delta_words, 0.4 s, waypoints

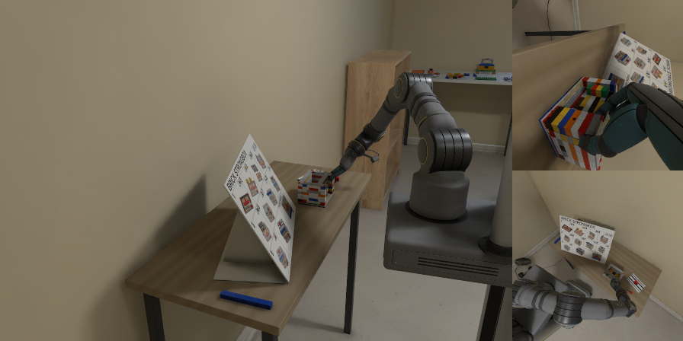R 254 582 1408, -61 74 27, -41 0 -91, 16, tips 12 19 104, 13 59 105, 6 38 53. Base. Camera 654, -1 37 93, 100 3 0

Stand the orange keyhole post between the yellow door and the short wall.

R left 1 near 3 close 15t502509498i501491498 B500501500
